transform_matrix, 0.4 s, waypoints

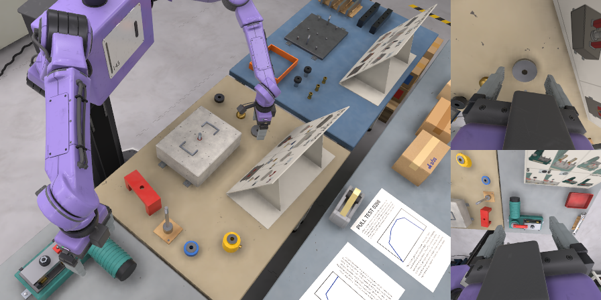R 409 -576 427, 0 0 -100, 0 -100 0, 94. L 547 195 17, 0 0 -100, 50 -87 0, 86. Base. Camera 716 -770 1237, -16 54 -82, 91 40 8
right matrix: 1.000 0.000 0.000 0.409 0.000 -1.000 0.000 -0.576 0.000 0.000 -1.000 0.427; gripper: 0.094
left matrix: 0.866 0.500 0.001 0.547 0.500 -0.866 0.000 0.195 0.001 0.000 -1.000 0.017; gripper: 0.086
base: 0.000 0.000 0.000

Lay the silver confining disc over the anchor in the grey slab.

left matrix: 0.866 0.500 0.001 0.548 0.500 -0.866 0.000 0.199 0.001 0.000 -1.000 -0.004
